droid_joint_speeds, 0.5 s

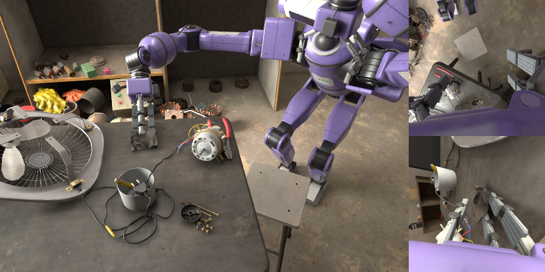R joints 70 90 -11 86 113 -58 -126, 779 -338 762, 55 55 -62, -44 -45 -78, 42. L joints 168 71 -69 106 -48 115 -97, 479 93 1006, 0 0 -100, 0 100 0, 128. Torso joints 106. Camera 1259 302 1433, -58 -46 -67, -62 78 0

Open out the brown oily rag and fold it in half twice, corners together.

[-0.22, 0.21, 0.10, 0.02, 0.17, -0.06, -0.08, 0.67, 0.01, 0.00, 0.00, -0.01, 0.00, 0.01, 0.00, 0.00, -0.003]
